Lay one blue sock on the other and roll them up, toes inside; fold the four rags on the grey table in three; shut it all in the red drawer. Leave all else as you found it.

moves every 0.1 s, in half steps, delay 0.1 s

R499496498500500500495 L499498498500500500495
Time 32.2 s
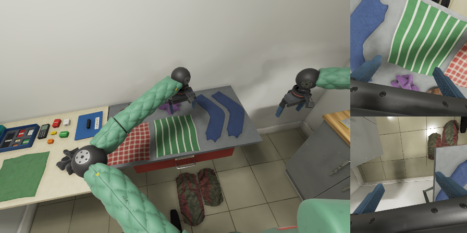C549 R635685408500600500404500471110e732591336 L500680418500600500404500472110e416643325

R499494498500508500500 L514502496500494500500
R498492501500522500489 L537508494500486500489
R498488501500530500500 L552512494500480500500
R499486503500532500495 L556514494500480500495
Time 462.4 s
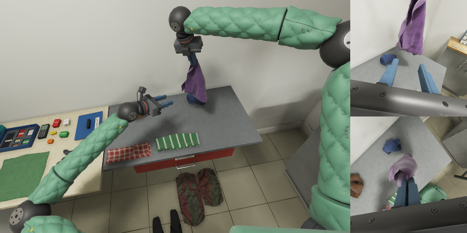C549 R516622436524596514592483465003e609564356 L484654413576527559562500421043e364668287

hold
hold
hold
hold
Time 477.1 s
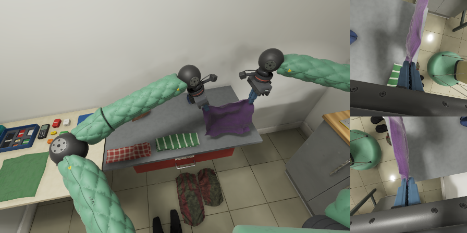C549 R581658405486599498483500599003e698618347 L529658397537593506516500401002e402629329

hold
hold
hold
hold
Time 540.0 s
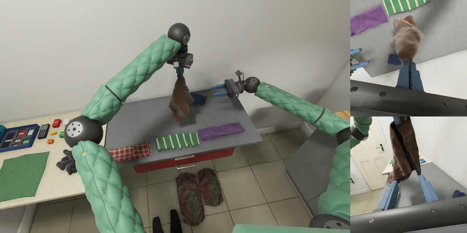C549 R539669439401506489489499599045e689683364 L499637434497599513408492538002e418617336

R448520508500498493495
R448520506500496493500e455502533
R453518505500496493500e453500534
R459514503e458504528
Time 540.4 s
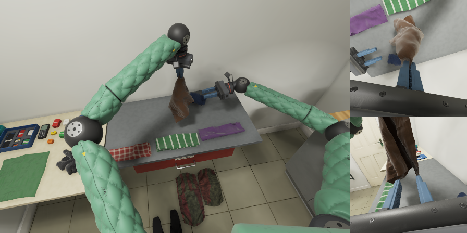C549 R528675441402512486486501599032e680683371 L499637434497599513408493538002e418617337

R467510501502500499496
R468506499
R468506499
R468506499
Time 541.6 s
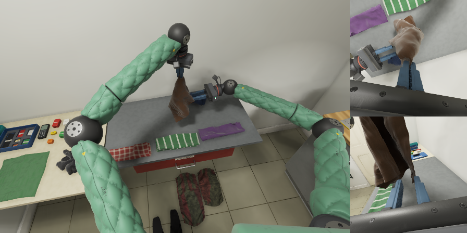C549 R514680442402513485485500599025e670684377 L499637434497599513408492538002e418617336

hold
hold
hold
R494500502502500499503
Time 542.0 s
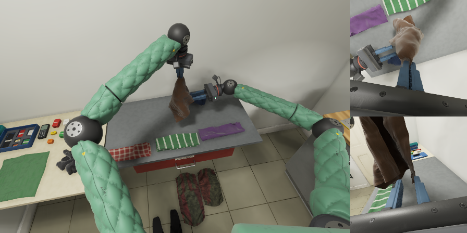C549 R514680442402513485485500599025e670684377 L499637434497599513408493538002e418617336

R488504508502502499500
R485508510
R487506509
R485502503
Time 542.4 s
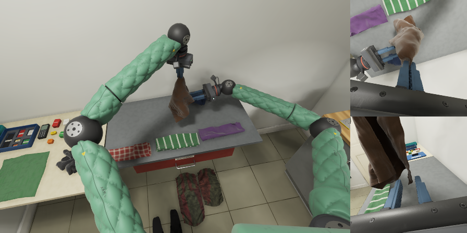C549 R512682444402514486485500599028e668685378 L499637434497599513408493538002e418617336

R481500496
R478500493
R478500493
R479498494
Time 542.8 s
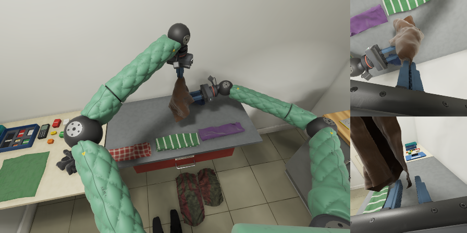C549 R508683444402514486485500599028e665686380 L499637434497599513408492538002e418617336

R479498494
hold
R495498496
hold
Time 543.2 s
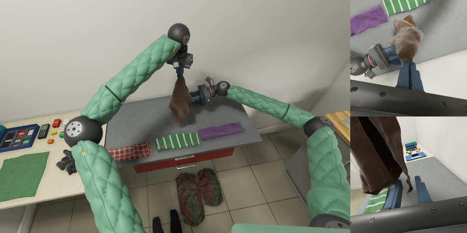C549 R505683444402514486486500599028e663686381 L499637434497599513408493538002e418617337

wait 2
R497494499501500497488
R497492499501500497479
R496492498
hold
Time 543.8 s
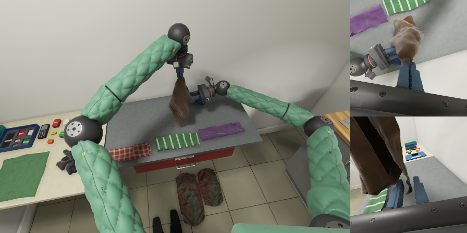C549 R505683444402515486485500599011e663685381 L499637434497599513408493538002e418617336

hold
R501496497500500500495
hold
hold
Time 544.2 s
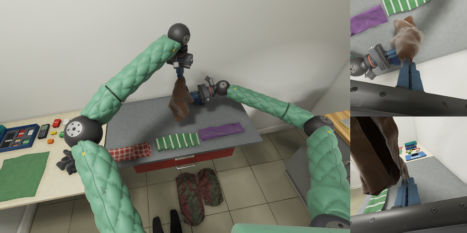C549 R505682444402515486485500599002e663685381 L499637434497599513408493538002e418617337

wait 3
R498496497501500502516
R498496497501500502528
hold
hold
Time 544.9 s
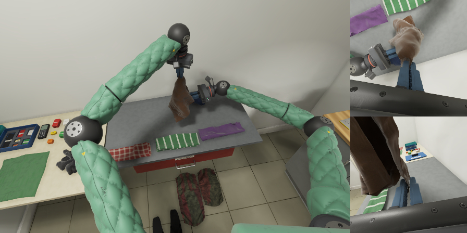C549 R505682444402514486485500599019e663686381 L499637434497599513408493538002e418617336

hold
hold
hold
hold
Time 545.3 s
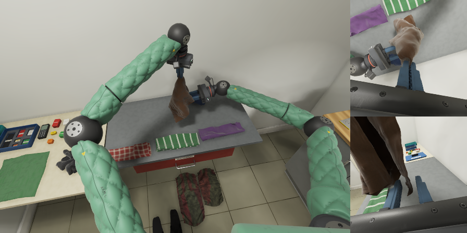C549 R505682444402514486485500599030e663686381 L499637434497599513408493538002e418617336

hold
hold
hold
R493490500498500501496
R490484499498500501484
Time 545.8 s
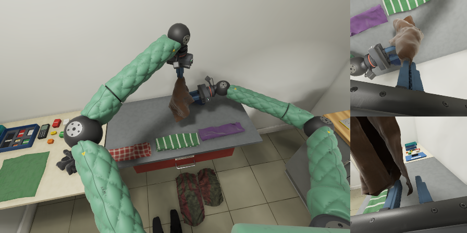C549 R505682444402514486485500599030e663686381 L499637434497599513408493538002e418617336

R492488498
hold
hold
R501496497500500500493
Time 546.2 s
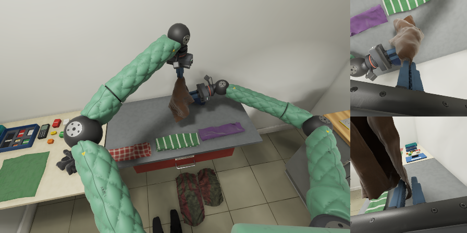C549 R503681444402513485485500599014e662685382 L499637434497599513408493538002e418617337

hold
R499496498500500500495
hold
hold
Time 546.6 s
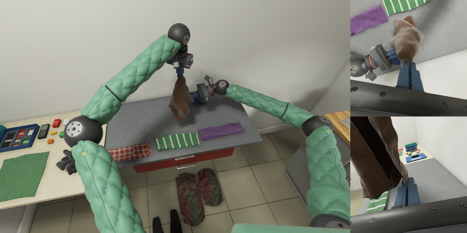C549 R503681444402513485485501599002e662685382 L499637434497599513408492538002e418617337

hold
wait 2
R516490502502500492500 L495500496502502499500
R532482508504500485500e511456502 L492502496502502496500
R540478509505500482500 L490502492501502494500
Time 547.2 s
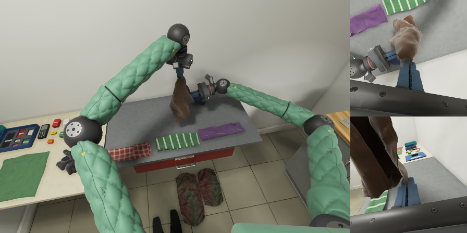C549 R506680445402517486486500599002e662684382 L498638434498599514408493538002e418617336

R537480509504500481500 L488500493501502494500
R538480511504500481500 L489502495501502494500
R537478509505500482500 L491504494501502494500
R532476505504500478500 L491506494501502494500
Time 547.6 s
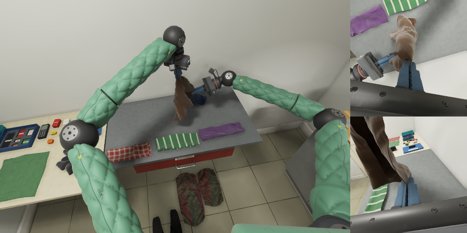C549 R514676448406530486485499599002e667672381 L497639433502599515408496540002e414619335

R526472502507502474500 L492506496501500494500
R520470501507502471500 L491506494501500494500
R522468500507502471500 L493506493501502494500
R522470500506500472500 L494506494501502494500
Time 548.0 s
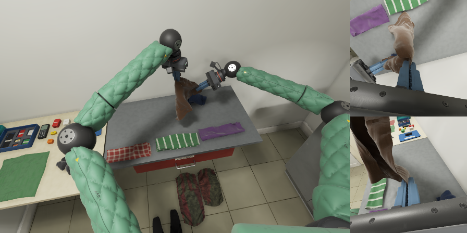C549 R520670449413549489486497599002e669659380 L495641433506599515408500540002e411622334

R523470502506500472500 L494508494
R523470502507502471500e480444506 L492508496501502497500e497514502
R522470500507502471500e479444504 L491508494501502494500e494516502
R523468499506502472500 L493506493
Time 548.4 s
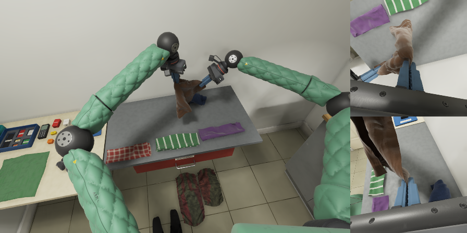C549 R526665450425566493486496599002e668646380 L494643432509598516409502541002e408624333

R522468500506502472500 L494508494501502494500
R515470497506500472500 L497506495
R507472493507500474500 L494506494501500497500
R503472491505500475500 L496504493501500497500
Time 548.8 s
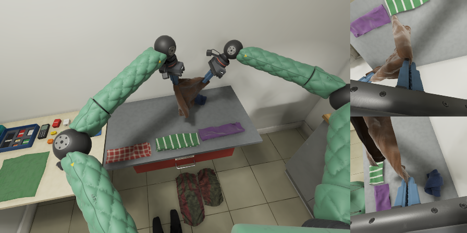C549 R530659450440580496486495599002e665635379 L493645431513598516409505542002e406627331

R505470489505502475500 L496504493501502494500
R503472491505502475500 L496504493
R503472491506500477500 L496504493501500497500
R505470489506500477500e460458505 L497504495501500497500
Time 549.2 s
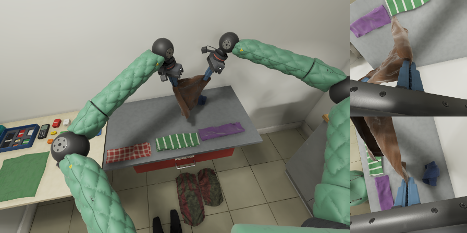C549 R531653448456590499486494599002e660626379 L492647431515597517410507542002e403629330

R506470491505502475500 L497504495501502497500
R506468491507502474500 L497504495501502497500
R503472491506500477500 L496504493501502497500
R503482493503500486500 L497502495501500497500
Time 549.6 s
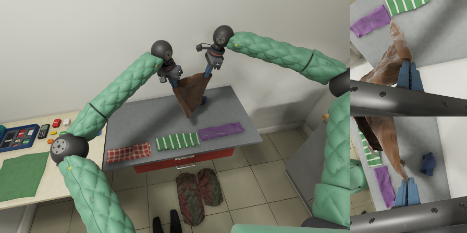C549 R532647447473596504485492599002e654616379 L492648430517597517410509543002e402631330

R501494497501500494500
hold
hold
hold
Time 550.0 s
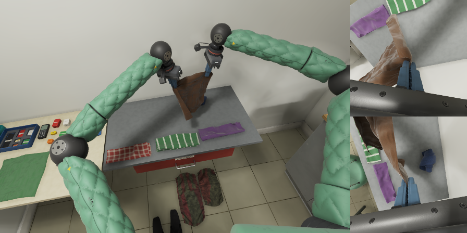C549 R533646447478597504485492599002e652613378 L491649430518597517410509543002e401631329

hold
hold
hold
hold
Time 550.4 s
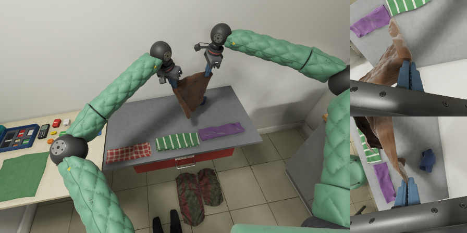C549 R533646446477597504485492599002e652613378 L491649430518597517410509543002e401631329

hold
hold
hold
hold
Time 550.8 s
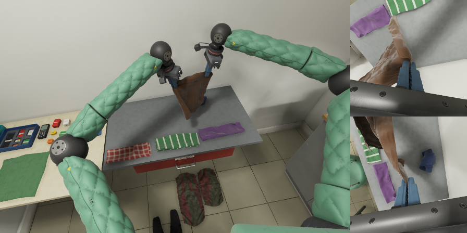C549 R533646447477597504485492599002e652613378 L491649430518597517410509543002e401631329

hold
hold
hold
hold
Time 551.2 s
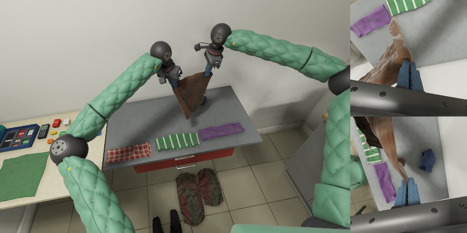C549 R533646447477597504485492599002e652613378 L491649430518597517410509543002e401631329

hold
hold
hold
R492484496498500494500 L498502497
R486470493498500487500 L497506495
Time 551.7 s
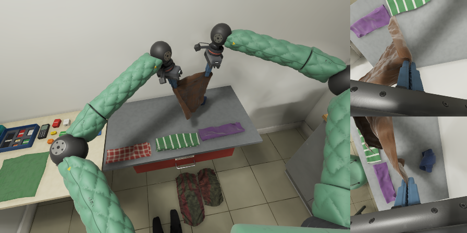C549 R533646447477597504485492599002e652613378 L491649430518597517410509543002e401631329

R480464492499500484500 L495506496
R483466492497500485500 L495506496
R486468493497500485500 L498506497
R487468494498500487500 L498508497
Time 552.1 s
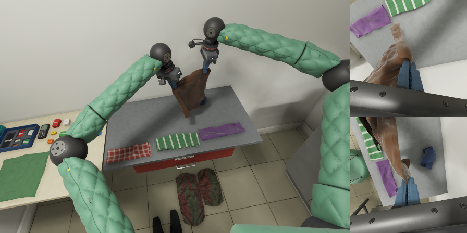C549 R529640445488599502484496599002e643607379 L491651430518597517410509543002e400632329

R486466493498500487500 L498506497
R486470493497500485500 L498506497500500500510
R491480494 L498502497500500500507
hold
